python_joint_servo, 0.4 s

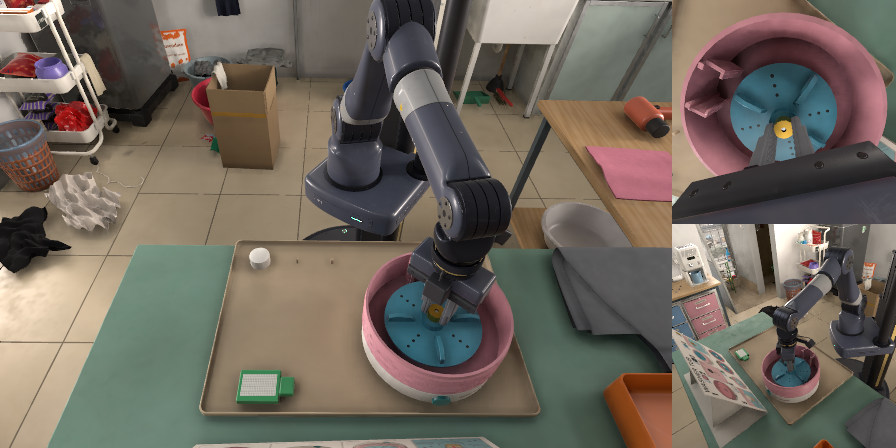R joints -46 42 59 0 79 53, 442 392 92, 0 0 -100, 12 99 0, 23. Torso joints 422. Base. Camera 835 447 652, -59 -38 -71, -56 83 2
arm.servo_j([-0.797, 0.731, 1.026, 0.000, 1.381, 0.922])
arm.gripper.move(0.023)
torso.move(0.422)
base.move(0.000, 0.000, 0.000)

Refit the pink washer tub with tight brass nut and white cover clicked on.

arm.servo_j([-0.796, 0.731, 1.025, -0.001, 1.383, 0.997])
arm.gripper.move(0.013)
